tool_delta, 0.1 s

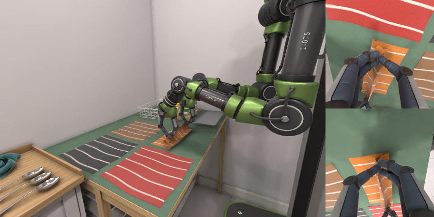R 129 289 812, 0 100 0, 79 0 -62, 0, tips 0 -7 142, 12 5 144, -12 5 145. L 15 288 647, 0 100 0, -91 0 41, 0, tips 0 4 145, 12 -10 146, -12 -8 147. Base. Camera 1127, -1 25 97, 100 4 0

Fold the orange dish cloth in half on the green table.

R499480511500500500500t500509496i500494498m500491496 L497521511500500500500t500479487i500517493m500519491 B500500500
